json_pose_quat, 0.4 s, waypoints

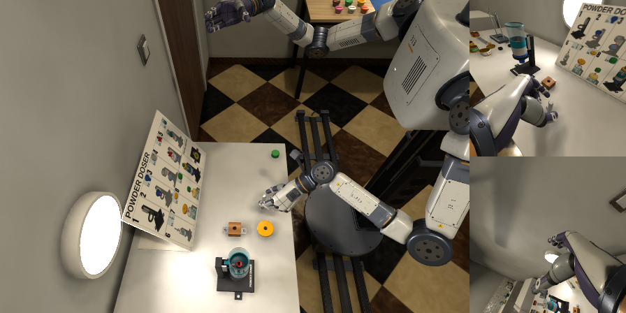R 649 -123 1342, 1 100 10, 100 -1 0, 96, tips 15 -12 123, 21 106 124, 4 106 125, -13 107 122, -28 104 102. L 513 228 900, 55 -32 -77, -51 -86 0, 22, tips 15 -21 125, 15 -72 126, 7 -43 74, -10 -40 66, -22 -38 59. Camera 583 654 1734, 4 -58 -81, -100 -5 -2
{"right": {"position": [0.649, -0.123, 1.342], "rotation": [0.521, -0.476, -0.475, -0.526], "gripper": 0.096, "thumb": [0.015, -0.012, 0.123], "index": [0.021, 0.106, 0.124], "middle": [0.004, 0.106, 0.125], "ring": [-0.013, 0.107, 0.122], "little": [-0.028, 0.104, 0.102]}, "left": {"position": [0.513, 0.228, 0.900], "rotation": [0.089, 0.909, -0.246, 0.324], "gripper": 0.022, "thumb": [0.015, -0.021, 0.125], "index": [0.015, -0.072, 0.126], "middle": [0.007, -0.043, 0.074], "ring": [-0.010, -0.040, 0.066], "little": [-0.022, -0.038, 0.059]}}

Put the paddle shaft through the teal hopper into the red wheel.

{"left": {"rotation": [0.088, 0.909, -0.247, 0.325], "gripper": 0.016, "thumb": [0.015, -0.025, 0.125], "index": [0.014, -0.067, 0.126], "middle": [0.007, -0.043, 0.075], "ring": [-0.010, -0.040, 0.067], "little": [-0.021, -0.038, 0.059]}}
